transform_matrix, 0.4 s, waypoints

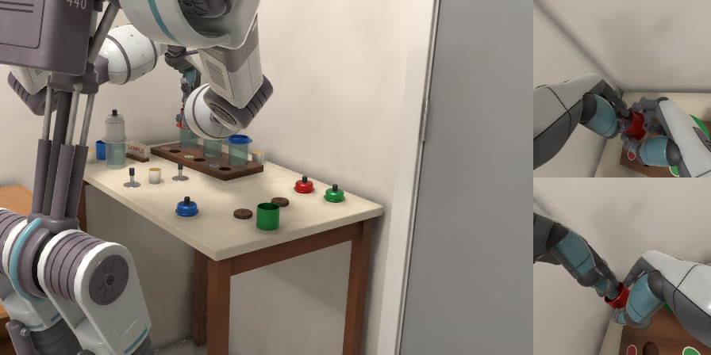R 856 433 116, 32 87 -37, 94 -35 -1, 30, tips 21 22 153, 23 88 155, 9 56 79. L 851 439 156, -1 2 -100, -95 -32 1, 2, tips 22 -48 152, 33 -71 154, 8 -69 153. Base. Camera -803 -813 581, 82 48 -30, 51 -86 4
right matrix: 0.134 0.937 0.322 0.856 0.344 -0.349 0.872 0.433 0.929 -0.006 -0.369 0.116; gripper: 0.030; thumb: 0.021 0.022 0.153; index: 0.023 0.088 0.155; middle: 0.009 0.056 0.079
left matrix: 0.320 -0.947 -0.014 0.851 -0.947 -0.320 0.018 0.439 -0.021 0.008 -1.000 0.156; gripper: 0.002; thumb: 0.022 -0.048 0.152; index: 0.033 -0.071 0.154; middle: 0.008 -0.069 0.153
base: 0.000 0.000 0.000

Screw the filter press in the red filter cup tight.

right matrix: 0.133 0.938 0.321 0.856 0.347 -0.348 0.871 0.433 0.928 -0.005 -0.372 0.113; gripper: 0.016; thumb: 0.020 0.035 0.151; index: 0.024 0.075 0.152
left matrix: -0.387 -0.922 -0.008 0.854 -0.922 0.387 -0.002 0.441 0.005 0.007 -1.000 0.155; gripper: 0.000; thumb: 0.023 -0.059 0.148; index: 0.032 -0.066 0.152; middle: 0.008 -0.066 0.152
